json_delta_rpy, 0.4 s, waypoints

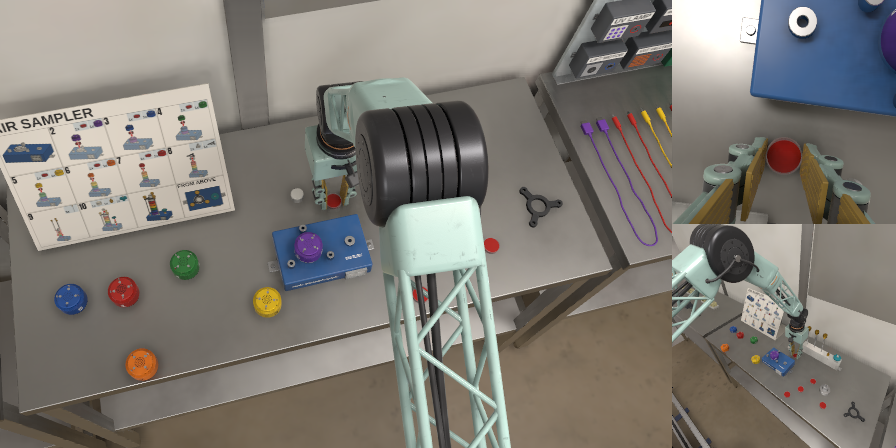R 930 -76 889, 0 0 -100, 0 100 0, 37. Base. Camera 318 148 2151, 39 -15 -91, -25 -97 5

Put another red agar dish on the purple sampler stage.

{"arm": {"position": {"x": -2.9, "y": 1.9, "z": 22.7}, "rotation": {"roll": 0.0, "pitch": 0.0, "yaw": -0.1}, "grip": 0.18}, "base": {"forward": 0.0, "left": 0.2, "turn_left": 0.0}}
